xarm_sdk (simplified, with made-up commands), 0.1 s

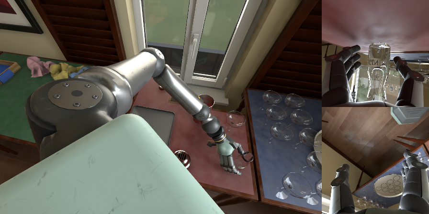R 424 -541 1082, 0 0 -100, 0 100 0, 126, tips 0 -75 145, 23 74 147, 0 74 147, -23 74 147. L 503 2 778, 15 -77 -62, 98 20 -1, 82, tips 0 55 145, 23 -44 147, 0 -45 147, -23 -44 147. Base. Head 52 53. Camera 100 57 1485, 37 47 -80, 79 -62 0
right.set_servo_cartesian([423.8, -541.5, 1082.2, 179.9, -0.1, 180.0])
right.set_gripper_position(850)
right.move_thumb(0.0, -75.3, 145.1)
right.move_index(23.0, 73.6, 146.7)
right.move_middle(0.0, 73.6, 146.7)
right.move_ring(-23.0, 73.6, 146.7)
left.set_servo_cartesian([503.4, 2.0, 778.3, -178.9, 51.8, 102.7])
left.set_gripper_position(550)
left.move_thumb(0.0, 54.6, 145.1)
left.move_index(23.0, -43.6, 147.1)
left.move_middle(0.0, -44.7, 147.1)
left.move_ring(-23.0, -44.1, 147.1)
base.move(0.0, 0.0, 0.0)
head.move(51.9, 53.2)

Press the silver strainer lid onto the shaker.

left.set_servo_cartesian([501.1, 7.8, 784.6, -178.9, 51.9, 102.6])
left.set_gripper_position(537)
left.move_thumb(0.0, 51.6, 145.1)
left.move_index(23.0, -44.3, 147.0)
left.move_middle(0.0, -45.5, 147.1)
left.move_ring(-23.0, -45.1, 147.0)
